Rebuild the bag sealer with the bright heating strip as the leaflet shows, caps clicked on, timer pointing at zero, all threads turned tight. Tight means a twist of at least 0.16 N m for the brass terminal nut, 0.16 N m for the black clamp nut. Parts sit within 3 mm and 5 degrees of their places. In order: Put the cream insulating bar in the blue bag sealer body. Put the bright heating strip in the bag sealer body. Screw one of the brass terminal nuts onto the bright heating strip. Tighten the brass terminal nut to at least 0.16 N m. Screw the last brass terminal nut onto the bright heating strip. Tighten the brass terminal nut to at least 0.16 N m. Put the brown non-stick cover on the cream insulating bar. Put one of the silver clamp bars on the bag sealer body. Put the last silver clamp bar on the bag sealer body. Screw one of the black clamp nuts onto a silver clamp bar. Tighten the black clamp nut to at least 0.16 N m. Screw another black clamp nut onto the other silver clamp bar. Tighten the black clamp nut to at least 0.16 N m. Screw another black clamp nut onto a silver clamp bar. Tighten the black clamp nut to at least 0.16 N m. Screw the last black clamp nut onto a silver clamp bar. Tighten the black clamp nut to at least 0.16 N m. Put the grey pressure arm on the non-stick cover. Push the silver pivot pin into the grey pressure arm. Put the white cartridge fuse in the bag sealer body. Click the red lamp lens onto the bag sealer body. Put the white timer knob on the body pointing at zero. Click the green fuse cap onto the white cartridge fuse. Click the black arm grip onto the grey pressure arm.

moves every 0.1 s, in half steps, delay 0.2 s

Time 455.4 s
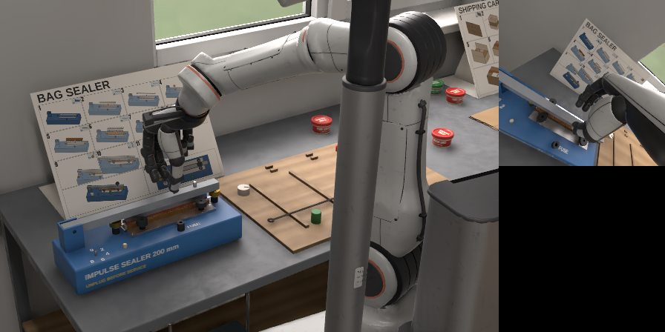C528 R456687585500600500445500583038t521537676i534596678m509597678r486557594l470555584e552588498

Rt500486503i498518504m498484488
Rt501471503i495533503m498469465
Rt501457499i494543498m499470444
Rt501465497i490531495m501484450
Rt500475496i492519495m502495468
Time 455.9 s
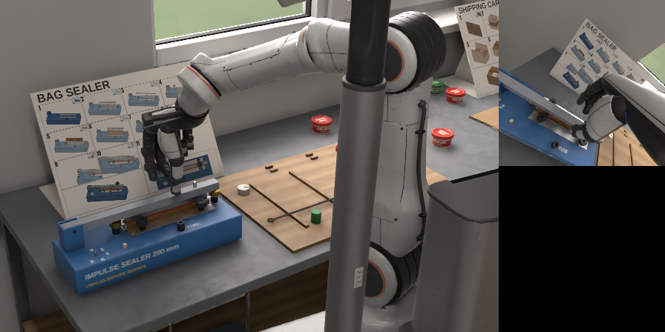C528 R455687585500600500445500584058t521517680i530622682m507571654r486557594l470555584e552588498

Rm501498487
Rm501499492
Ri500501500m500501494
Rm500501496
hold
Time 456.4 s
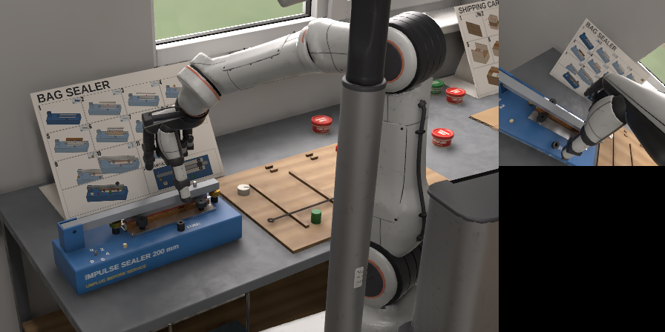C528 R455687585500600500445500584099t522485675i521648676m509561608r486557594l470555584e552588498

R510500508500504500500t500510501i500495501
R523502519500508500500t500516501i500491501
R542504534500514502500t500516501i500488501
R556504547500520502500t500513500i500490499
R567506557500524502500t500513500i500490499
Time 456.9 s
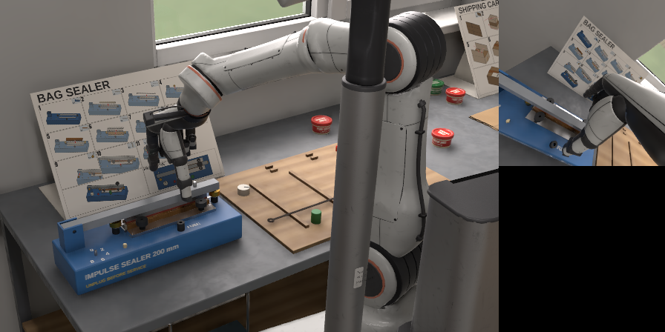C528 R459688588500600500449500586082t522497676i521639679m509562605r486557594l470555584e553588497

R573508563500526502500t500514500i500489500
R575508562500526502500t500514500i500487500
R575508564502528500500t500511496i500487500
R575508564502528500500t500509492i500488495
R573508565502526500500t500509485i500488486
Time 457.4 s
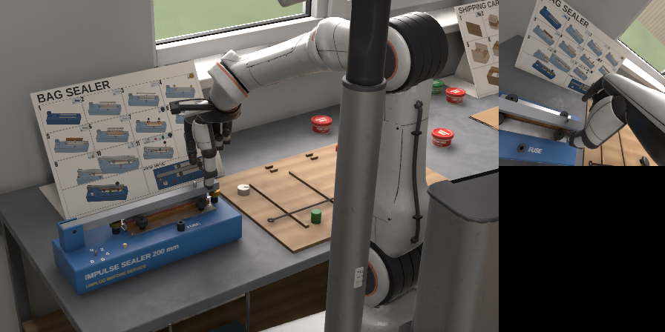C528 R477690603497600499469500595052t522517676i522620678m509562605r486557594l470555584e552588499

R573506565502526500500t500507486i501488479
R575508564502526500500t500504491i502489484
R575508564502526500500t501507492i502489492
R573506563502526502500t502511495i501491499
R573508563504526500500t502508495i499504506r500500499
